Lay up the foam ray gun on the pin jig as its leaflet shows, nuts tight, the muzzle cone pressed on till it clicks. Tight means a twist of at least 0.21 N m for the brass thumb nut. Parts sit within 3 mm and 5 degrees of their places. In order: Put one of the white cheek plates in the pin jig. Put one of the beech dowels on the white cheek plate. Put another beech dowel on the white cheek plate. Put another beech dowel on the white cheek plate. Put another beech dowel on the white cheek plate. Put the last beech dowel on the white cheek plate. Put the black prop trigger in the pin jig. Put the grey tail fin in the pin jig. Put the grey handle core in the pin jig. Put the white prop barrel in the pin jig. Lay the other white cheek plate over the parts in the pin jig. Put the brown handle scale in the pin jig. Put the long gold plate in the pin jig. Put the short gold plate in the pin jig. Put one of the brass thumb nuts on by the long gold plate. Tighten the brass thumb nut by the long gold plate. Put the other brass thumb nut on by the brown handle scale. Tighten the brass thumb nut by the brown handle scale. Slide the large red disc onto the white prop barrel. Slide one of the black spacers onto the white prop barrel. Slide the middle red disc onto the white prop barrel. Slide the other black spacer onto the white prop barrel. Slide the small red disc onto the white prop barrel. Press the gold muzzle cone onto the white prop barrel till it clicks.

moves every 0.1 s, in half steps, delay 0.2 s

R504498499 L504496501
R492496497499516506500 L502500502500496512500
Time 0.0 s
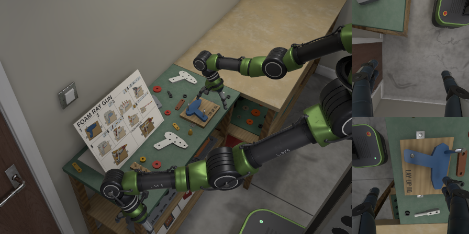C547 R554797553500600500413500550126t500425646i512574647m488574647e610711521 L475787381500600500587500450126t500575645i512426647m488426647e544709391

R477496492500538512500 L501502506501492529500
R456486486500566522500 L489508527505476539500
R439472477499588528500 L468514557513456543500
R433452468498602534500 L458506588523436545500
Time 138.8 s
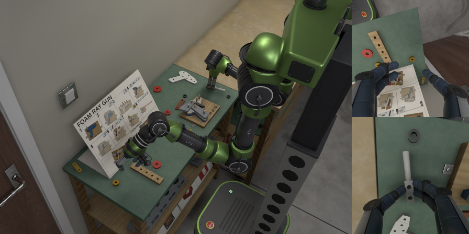C547 R560812598499600496466496406012t500483645i512512646m488512646e626765537 L464777440475597504423482439049t500534645i512468646m488468647e568765443

R491478484500478500500
R478458466500456500500
R459438442500428500500
R448432426500408500500
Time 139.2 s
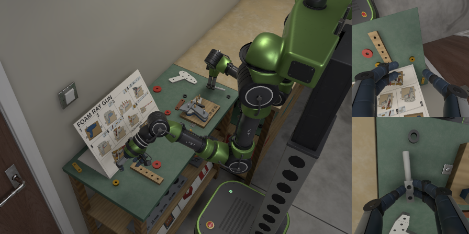C547 R559810597499600496472496404012t500483645i512512646m488512646e627765537 L464777440475597504423482439049t500534645i512468646m488468647e568765443

R443434421500394500500
R443442421500390500500
R447460420500388500500
R449478418500392500500
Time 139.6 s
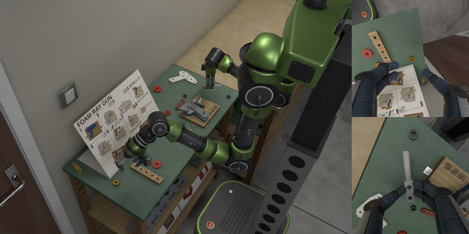C547 R550799585502600497525496403012t500483645i512512646m488512646e629765536 L464777440475597504423482439049t500534645i512468646m488468647e568765443

R460500426498404500500
R470514440498424502500
R482516462498452502500
hold
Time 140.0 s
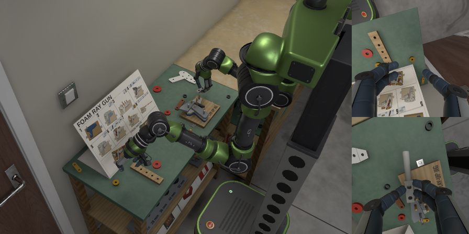C547 R541796572505600499576496435012t500483645i512512646m488512646e631765535 L464777440475597504423482439049t500534645i512468646m488468647e568765443

hold
hold
hold
R502502498
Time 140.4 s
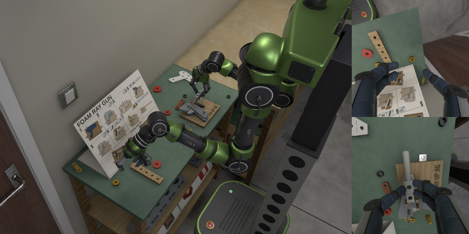C547 R540798569504600499585496448012t500483645i512512646m488512646e631765535 L464777440475597504423482439049t500534645i512468646m488468647e568765443

R502506498
R502510498
R502512498500498500500
hold
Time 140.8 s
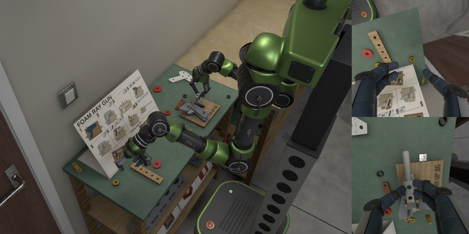C547 R540798569504600499585496448012t500483645i512512646m488512646e632765535 L464777440475597504423482439049t500534645i512468646m488468647e568765443

hold
hold
R502500500
hold
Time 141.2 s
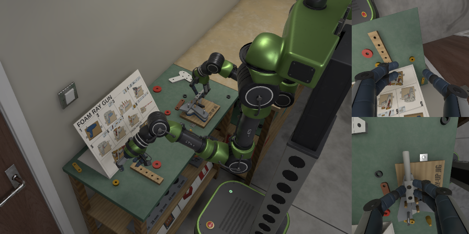C547 R540800568504600499585496448012t500483645i512512646m488512646e632765535 L464777440475597504423482439049t500534645i512468646m488468647e568765443

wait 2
R502512500
R502526500
R502534500
R502532498
R502522498
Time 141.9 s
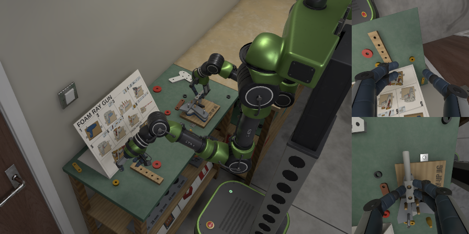C547 R540803569504600498585496448012t500483645i512512646m488512646e633765535 L464777440475597504423482439049t500534645i512468646m488468647e568765443

hold
hold
hold
Rt500506498i500495498m500495498
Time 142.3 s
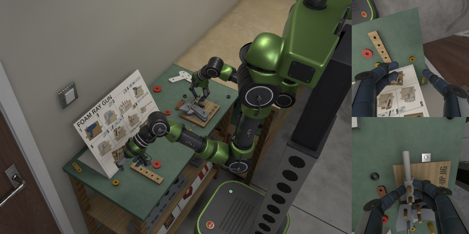C547 R540806568504600499585496448012t500483645i512512646m488512646e633765535 L464777440475597504423482439049t500534645i512468646m488468647e568765443

Rt500501500i500499500m500499500
Rt500498500i500501500m500501500
Rt500497500i500502500m500502500
R502502500t500497500i500502500m500502500
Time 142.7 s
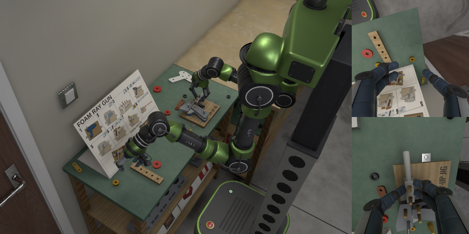C547 R540806568504600499585496448014t500483645i512514647m488514647e633765535 L464777440475597504423482439049t500534645i512468646m488468647e568765443

hold
hold
Rt500497501
R502496500m500501500
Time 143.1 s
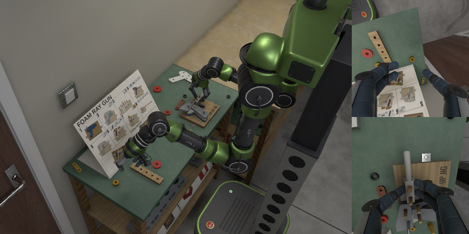C547 R540806568504600499585496448017t500481644i512516647m488515647e633765535 L464777440475597504423482439049t500534645i512468646m488468647e568765443

R502486500t500496501
R502474500
R502464500t500500501i500503500m500503500
R502466498t500502501
R502478498t500502500
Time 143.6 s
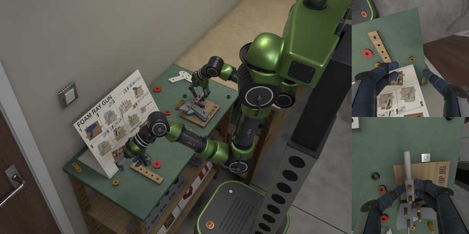C547 R540804569504600499585496448021t500478645i512516647m488516647e633765535 L464777440475597504423482439049t500534645i512468646m488468647e568765443

hold
R502496500m500501500
hold
hold
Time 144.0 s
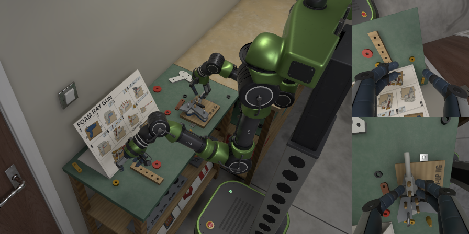C547 R540800568504600499585496448021t500480645i512519647m488519647e632765535 L464777440475597504423482439049t500534645i512468646m488468647e568765443

R500482510500514500500t500492501i500509500m500508500
R496466526500532500500t500483501i500517500m500516500
R490470559500560502500t500484500i500516500m500516500
R482486590502584502500
R479508608502600500500
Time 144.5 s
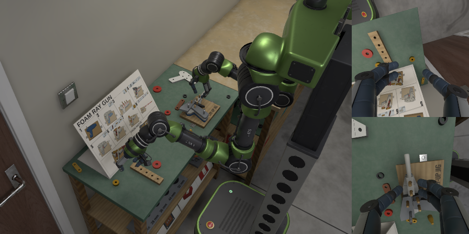C547 R539797571504600498579496439043t500469646i512529647m488529647e628765536 L464777440475597504423482439049t500534645i512468646m488468647e568765443

R478518612502606500500
R481526608502608500500
R482530604504610501500
R484534605504610499500
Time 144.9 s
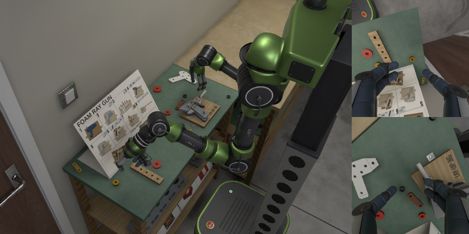C547 R535798589502600496533496406056t500463645i512536647m488536647e615764542 L464777440475597504423482439049t500534645i512468646m488468647e568765443

R484536605504608499500
R484536603504598499500
R484534593502586500500
R487532575502572500500
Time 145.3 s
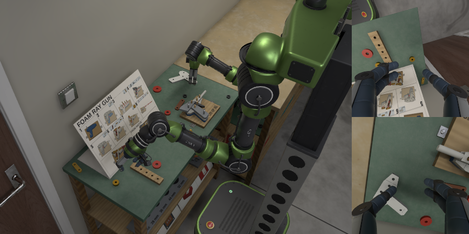C547 R532804607500600497470497405056t500463645i512536647m488536647e600760552 L464777440475597504423482439049t500534645i512468646m488468647e568765443

R492528556502558500500
R498520532502538500500
hold
hold
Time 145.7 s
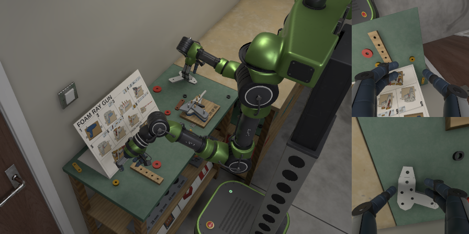C547 R530810619499600498433497425056t500463645i512536647m488536647e591754561 L464777440475597504423482439049t500534645i512468646m488468647e568765443

hold
hold
R500498500
R500508500
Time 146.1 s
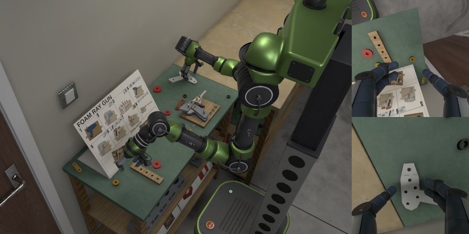C547 R530811620498600498430498429056t500463645i512536647m488536647e590754561 L464777440475597504423482439049t500534645i512468646m488468647e568765443

R500522500
R500534500
R502532500
R502524500
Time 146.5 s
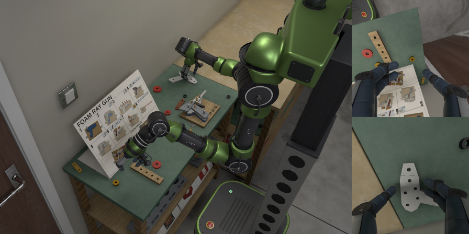C547 R529814620498600498430498429056t500463645i512536647m488536647e590754561 L464777440475597504423482439049t500534645i512468646m488468647e568765443

hold
hold
hold
R502502498500500500500
